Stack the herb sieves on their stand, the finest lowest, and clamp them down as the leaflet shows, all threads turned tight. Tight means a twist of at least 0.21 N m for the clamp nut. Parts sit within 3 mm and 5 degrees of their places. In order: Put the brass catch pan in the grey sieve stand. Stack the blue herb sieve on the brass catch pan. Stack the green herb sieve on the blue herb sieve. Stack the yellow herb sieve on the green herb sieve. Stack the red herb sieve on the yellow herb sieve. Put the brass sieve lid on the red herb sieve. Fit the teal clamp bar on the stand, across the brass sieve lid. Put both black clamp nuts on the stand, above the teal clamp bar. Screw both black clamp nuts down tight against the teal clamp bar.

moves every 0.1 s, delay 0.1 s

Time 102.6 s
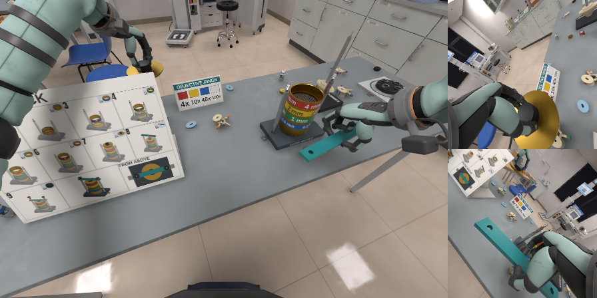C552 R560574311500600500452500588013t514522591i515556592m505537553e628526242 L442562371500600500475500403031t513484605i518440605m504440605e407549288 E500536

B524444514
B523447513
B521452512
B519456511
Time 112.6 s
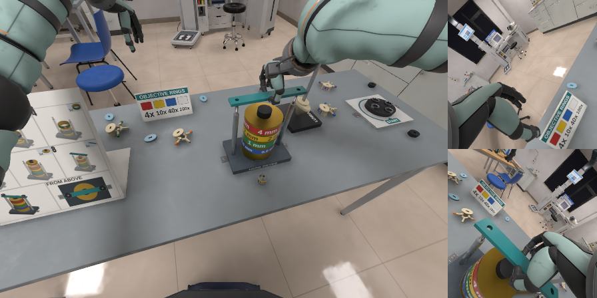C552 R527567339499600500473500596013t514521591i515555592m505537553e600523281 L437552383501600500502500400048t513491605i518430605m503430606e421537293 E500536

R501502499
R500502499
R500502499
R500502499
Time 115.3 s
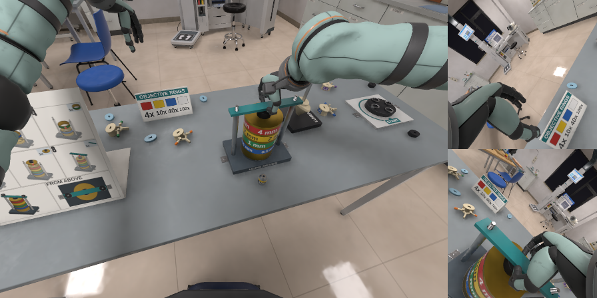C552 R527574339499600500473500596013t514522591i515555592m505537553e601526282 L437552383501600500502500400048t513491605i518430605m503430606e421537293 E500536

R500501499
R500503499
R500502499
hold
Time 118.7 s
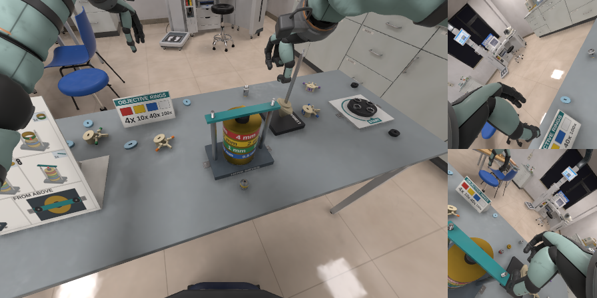C552 R528552340500600500473500596024t513514591i514565591m505537562e603518281 L438552383501600500502500400048t513491605i518430605m503430606e426537296 E500536

B527444469
R500498497 B527443468
B527443468
B526446469
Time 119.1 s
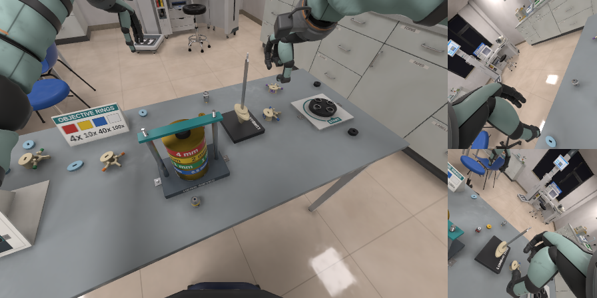C552 R527552339500600500473500596024t513514591i514565591m505537562e599517280 L437552383501600500502500400048t513491605i518430605m503430606e421537292 E500536

B524451472
B521458476
B518465480
B513475486
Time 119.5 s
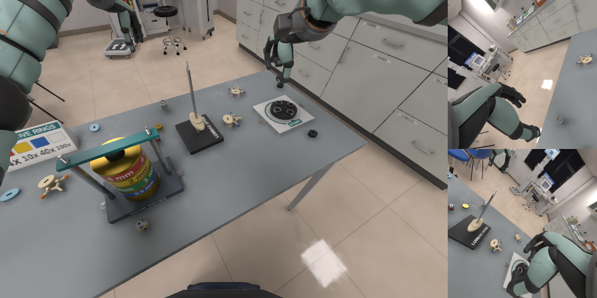C552 R526553339499600500473500596024t513514591i514565591m505537562e599517280 L437552382500600500502500400048t513491605i518430605m503430606e421537293 E500536

B507485492
B503494496
B506494495
B513487491
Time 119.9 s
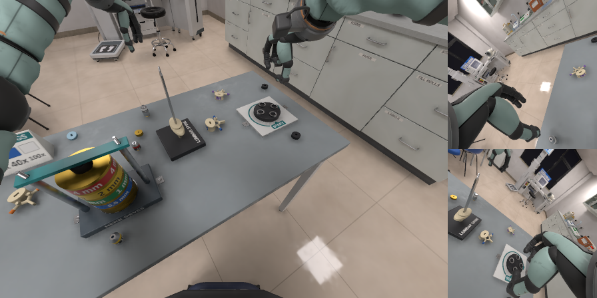C552 R526552339500600500473500596024t513514591i514565591m505537562e598517280 L436552382501600500502500400048t513491605i518430605m503430606e420537293 E500536

B520477485
B527469479
B533462474
B537457470
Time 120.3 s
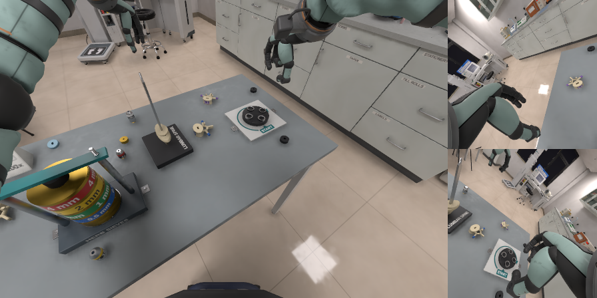C552 R528553340500600500474500596024t513514591i514565591m505537562e603518282 L438553383501600500502500400048t513491605i518430605m503430606e426537297 E500536

B540454468
B541452467
B541452467
B539454468
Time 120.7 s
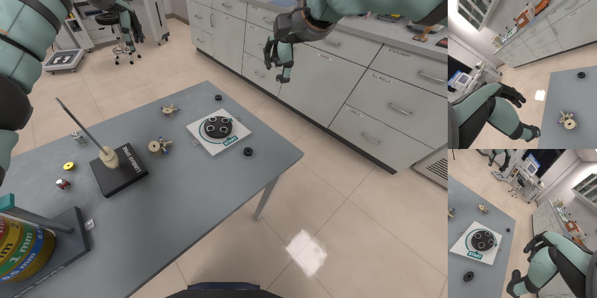C552 R527552339500600500473500596024t513514591i514565591m505537562e599517280 L437552383501600500502500400048t513491605i518430605m503430606e421537293 E500536

B537457471
B533462474
B527469478
R497497497 B520477484
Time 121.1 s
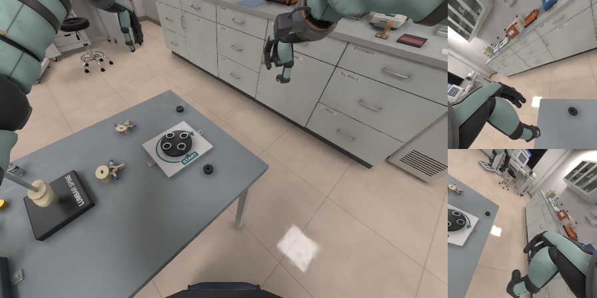C552 R527553339499600500473500596024t513514591i514565591m505537562e599517279 L437552382500600500502500400048t513491605i518430605m503430606e421537294 E500536

B512486490
B505495496
hold
hold
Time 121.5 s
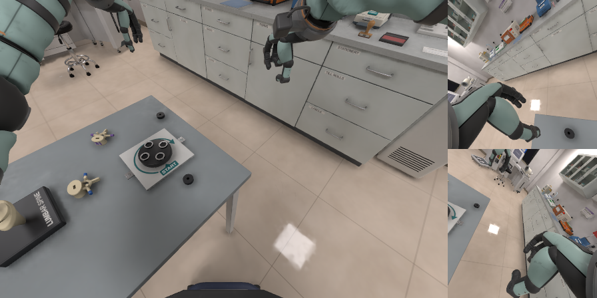C552 R526552339500600500473500596024t513514591i514565591m505537562e597517279 L436552382500600500502500400048t513491605i518430605m503430606e419537292 E500536

hold
hold
hold
hold
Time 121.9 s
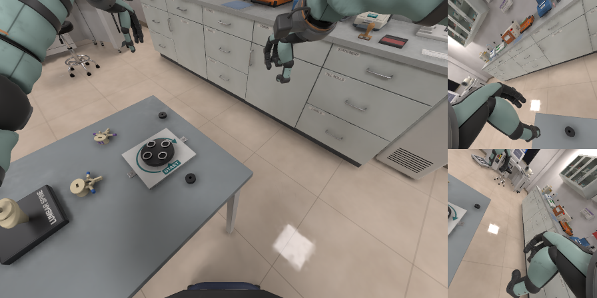C552 R527552339500600500473500596024t513514591i514565591m505537562e598517280 L437552383501600500502500400048t513491605i518430605m503430606e421537293 E500536

hold
hold
hold
hold
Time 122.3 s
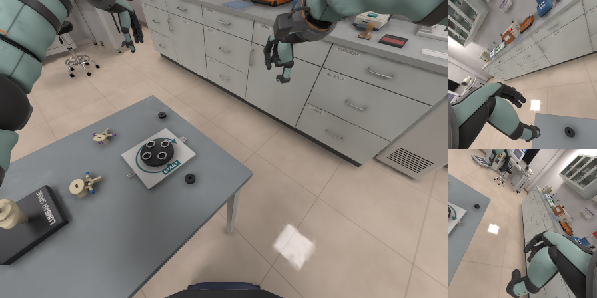C552 R527552339500600500473500596024t513514591i514565591m505537562e598517280 L437552383501600500502500400048t513491605i518430605m503430606e421537293 E500536

Rt501497504i499506503m500501504
Rt501485510i500521506m499510521
Rt501472509i502535502m498539534
Rt499463498i504534496m498565524
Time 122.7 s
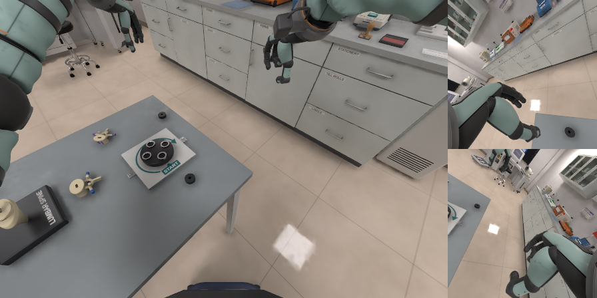C552 R527552339500600500473500596042t514506598i513579597m504541577e598517280 L437552383501600500502500400048t513491605i518430605m503430606e421537293 E500536

Rt498469489i505522494m499563506
Ri503512494
Rt500493493
hold
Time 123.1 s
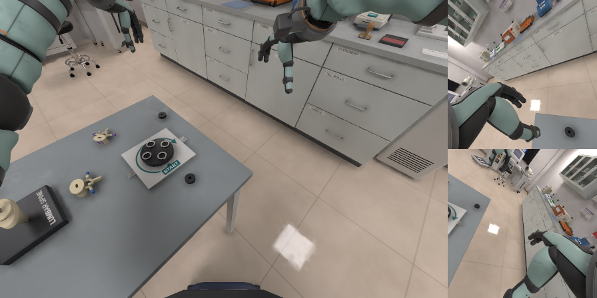C552 R527552339500600500473500596081t512470591i518609590m503609592e598517280 L437552383501600500502500400048t513491605i518430605m503430606e421537293 E500536

R499500498t500502502i500498502m500497503 L500500497t500498500i500501500m500501500
R494505495t500508506i500492507m500491507 L500508497t500496500i500503500m500502500
R487512492t500511509i500489509m500488509 L500517498t500499500i500501500m500501500
R478520489t500510507i500488509m500487509 L499529498t500495499i500504499m500502499
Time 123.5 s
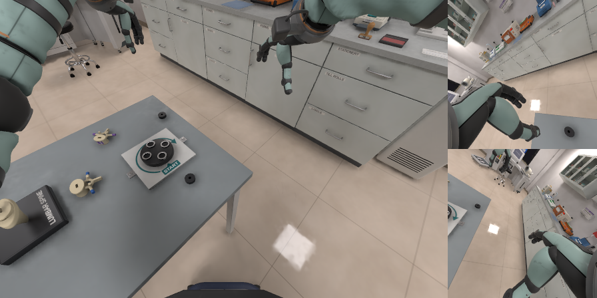C552 R526554339500600500473500596081t513472592i518607592m503607595e598517281 L437554382501600500502500400046t513490605i518431605m503431606e419538293 E500536

R472526486i500487508m500487507 L499538498t500501500i500499500m500500499
R469530483t500504502i500486507m500487505 L499544498i500499500m500499500
R467531482t500504502i500486504m500487502 L500546498
R467532482t500505503i500488502m500489501 L501545497t500501500
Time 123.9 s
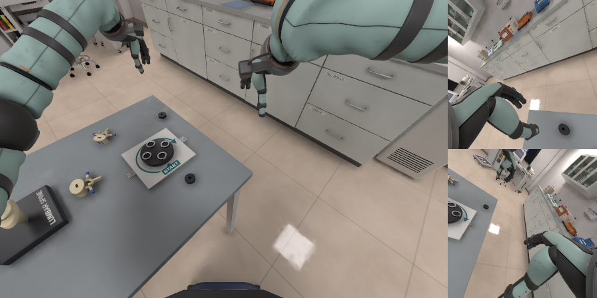C552 R513567332500600500473500596081t513483600i518589604m503588605e589520287 L437573382501600500502500400045t513489605i518432605m503432605e414552291 E500536

R467532482t500507503i500491500m500488500 L500546497
R468532482500499500500t500507503i500490500m500488500 L500546498
R467532482t500511502i500493500m500489500 L500545498500500501500
R467532483t500510501i500494500m500495500 L500540498
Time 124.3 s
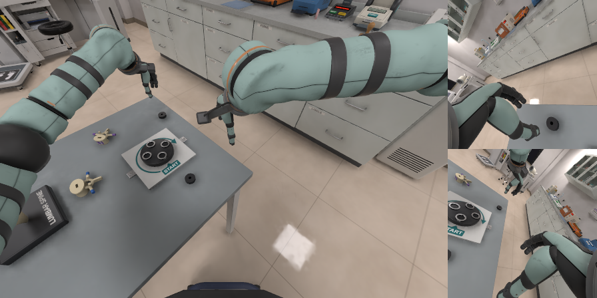C552 R498582324501600500473500596071t513490603i517575605m503573605e576526293 L437595382500600500502500400045t513490605i518432605m503431605e412563289 E500536

R468532483t500510500i500495500m500497500 L500534498
R468532482t500511500 L501524498
R469532483t500503500m500498500 L501514498
R474529485t500507501i500494500m500497500 L501506498
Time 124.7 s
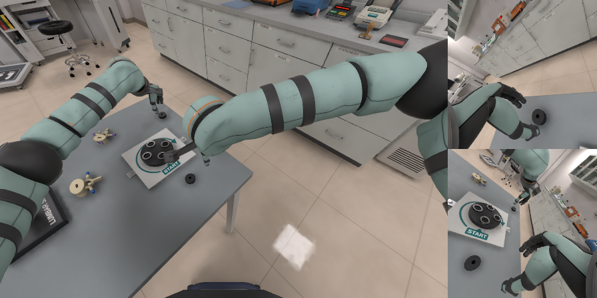C552 R483597317501600500473500596053t513504604i517569605m503569605e560533297 L437609382500600500502500400045t513490605i518432605m503431605e413569288 E500536

R480526488t500505500i500499500m501500500
R488520492m500501500
R496514496t500500499i500501500m500501500
R500507498t500501500i500501500
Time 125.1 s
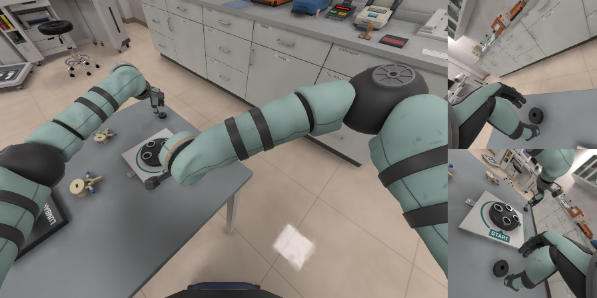C552 R476608313501600500473500596047t513509605i517567605m504568605e553539298 L437610382500600500502500400045t513490605i518432605m503431605e413569288 E500536

hold
R501498499
hold
hold
hold
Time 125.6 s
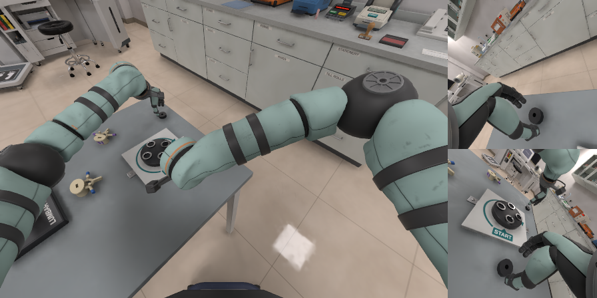C552 R475610313500600500473500596046t513510605i517568605m504568605e552541298 L437610382500600500502500400045t513490605i518432605m503431605e413569288 E500536

hold
hold
R502498499 L501497499
L501497500
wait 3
R500502498 L501501499
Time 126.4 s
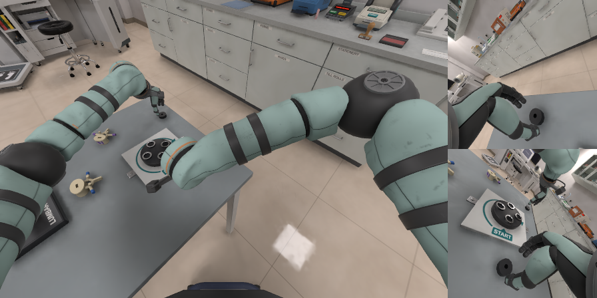C552 R476610313500600500473500596046t513510605i517568605m504568605e552541298 L437610383500600500502500400045t513490605i518432605m503431605e414569288 E500536

R500506497 L501505501
R500510497 L500510502501500500500
R499513497 L500512502
R499513497 L500513500
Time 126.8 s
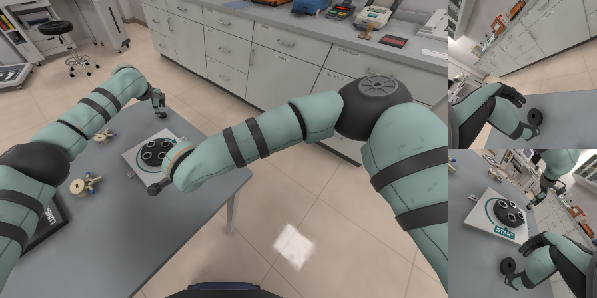C552 R475614312500600500473500596046t513510605i517568605m504568605e551544298 L437614384500600500502500400045t513490605i518432605m503431605e416570289 E500536

R501512498 L501511498
R501508499 L501507498
R501504499 L501503499
R501501499 L501500498
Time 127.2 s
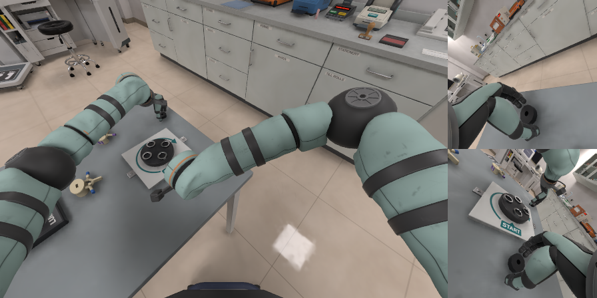C552 R475619312500600500473500596046t513510605i517568605m504568605e551547298 L437619384500600500502500400045t513490605i518432605m503431605e417572289 E500536

L501499498
hold
hold
hold
Rt500505500i500495500m500495500 Lt500495500i500505500m500505500
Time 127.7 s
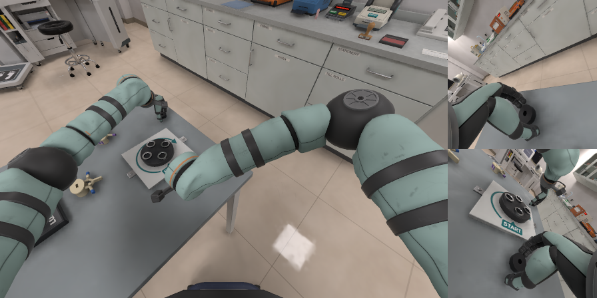C552 R475619312500600500473500596046t513510605i517568605m504568605e551548298 L437619384500600501502501400045t513490605i518432605m503431605e417572289 E500536

hold
Rt500505500i500495500m500495500 Li500505500m500505500
Rt500504500i500496500m500495500 Lt500496500i500505500m500505500
Rt499504500i500496500m500495500 Lt500495500i500505500m500505500
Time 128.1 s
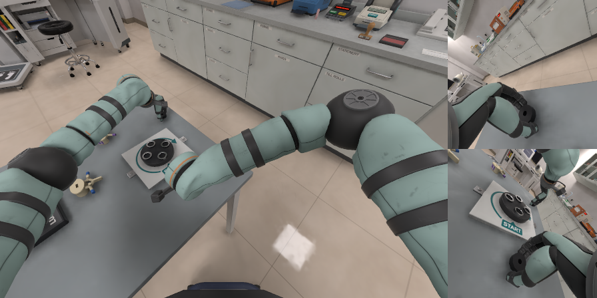C552 R475619312500600500473500596035t513515605i517562605m504562605e551548298 L437619384500600501502501400034t513485605i518438605m503437605e417572289 E500536

Rt499504500i500496500m500495500 Li500505500m500505500
Rt500504500i500496500m500495500 Lt500495500i500505500m500505500
Rt500505500i500496500m500495500 Lt500500499i499500500m500505500
Rt500500499i500501500m500495500 Li500499500m500505500
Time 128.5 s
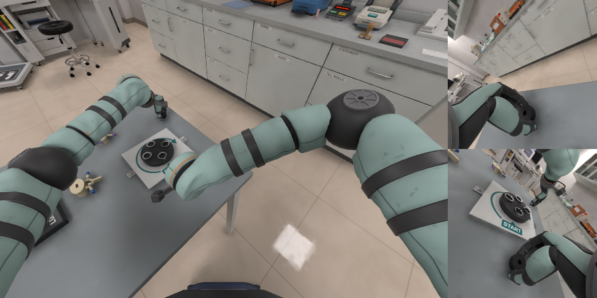C552 R475619312500600500473500596028t512518605i517559605m504556606e551548298 L437619384500600501502501400027t513482605i518441606m503443606e417572289 E500536

Rt500505499i500498499m500499499 Lt500494499i500503499m500501499
Rt501512497i500494498m500498498 Lt501487498i500508499m500501499
Rt501516496i500491498m500497498
Rt501515497m500496499 Lt501488497i499508498m500504498
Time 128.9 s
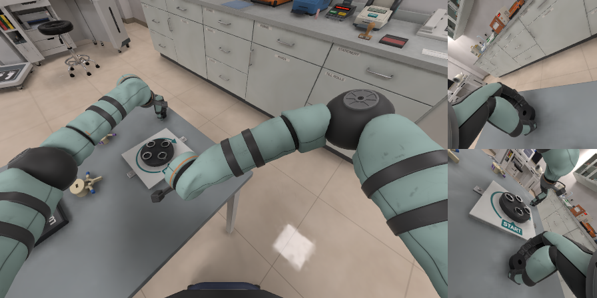C552 R475619312500600500473500596026t513519604i518558605m503556605e551548298 L437619384500600501502501400025t513481604i518442606m503443605e417572289 E500536

Rm500495499 Lt501488497
Ri499491498m500495498
Ri499490498 Li500508498
Rt502515496
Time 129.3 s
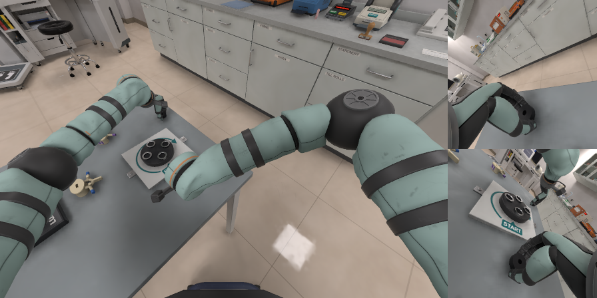C552 R475619312500600500473500596025t512520604i517558605m503556605e551548298 L437619384500600501502501400025t513481604i518442605m503444605e417572289 E500536

hold
Ri500490497
Rt501516496
hold
